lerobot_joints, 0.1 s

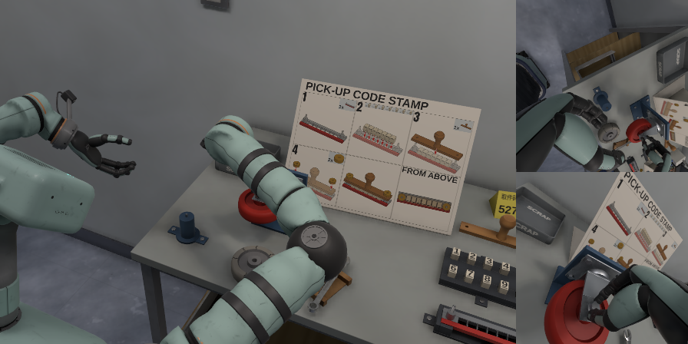R joints 116 58 -77 92 108 -113 122, 639 -168 984, -1 1 -100, 89 -46 -1, 2, tips 12 29 104, 14 50 105, 5 37 53. L joints 83 76 -35 117 125 -69 -164, 537 94 1065, 41 -91 0, 0 0 100, 45, tips 13 -11 104, 18 -68 105, 4 -68 105. Torso joints 122. Base. Camera -156 -493 1682, 74 31 -60, 41 -91 3
{"right_j1.pos": 116.4, "right_j2.pos": 58.3, "right_j3.pos": -77.0, "right_j4.pos": 91.6, "right_j5.pos": 107.7, "right_j6.pos": -112.6, "right_j7.pos": 121.9, "right_grip.pos": 2, "right_thumb_x.pos": 12.0, "right_thumb_y.pos": 29.3, "right_thumb_z.pos": 104.2, "right_index_x.pos": 14.2, "right_index_y.pos": 50.0, "right_index_z.pos": 104.7, "right_middle_x.pos": 5.4, "right_middle_y.pos": 37.1, "right_middle_z.pos": 53.3, "left_j1.pos": 83.3, "left_j2.pos": 76.2, "left_j3.pos": -35.1, "left_j4.pos": 117.1, "left_j5.pos": 125.4, "left_j6.pos": -68.6, "left_j7.pos": -164.1, "left_grip.pos": 55, "left_thumb_x.pos": 13.1, "left_thumb_y.pos": -10.6, "left_thumb_z.pos": 104.2, "left_index_x.pos": 17.9, "left_index_y.pos": -68.0, "left_index_z.pos": 105.4, "left_middle_x.pos": 3.8, "left_middle_y.pos": -67.7, "left_middle_z.pos": 105.3, "t1.pos": 122.0, "forward.pos": 0.0, "left.pos": 0.0, "turn_left.pos": 0.0}

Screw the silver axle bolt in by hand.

{"right_j1.pos": 125.5, "right_j2.pos": 49.6, "right_j3.pos": -91.7, "right_j4.pos": 80.8, "right_j5.pos": 123.0, "right_j6.pos": -124.1, "right_j7.pos": 150.9, "right_grip.pos": 0, "right_thumb_x.pos": 15.3, "right_thumb_y.pos": 39.4, "right_thumb_z.pos": 101.1, "right_index_x.pos": 15.1, "right_index_y.pos": 41.5, "right_index_z.pos": 101.8, "right_middle_x.pos": 5.4, "right_middle_y.pos": 37.9, "right_middle_z.pos": 52.8, "left_j1.pos": 82.5, "left_j2.pos": 75.9, "left_j3.pos": -35.2, "left_j4.pos": 116.9, "left_j5.pos": 125.0, "left_j6.pos": -68.3, "left_j7.pos": -164.6, "left_grip.pos": 56, "left_thumb_x.pos": 13.5, "left_thumb_y.pos": -10.8, "left_thumb_z.pos": 104.2, "left_index_x.pos": 17.7, "left_index_y.pos": -68.2, "left_index_z.pos": 105.4, "left_middle_x.pos": 3.8, "left_middle_y.pos": -67.7, "left_middle_z.pos": 105.3, "t1.pos": 124.8, "forward.pos": 0.1, "left.pos": 0.0, "turn_left.pos": 0.0}
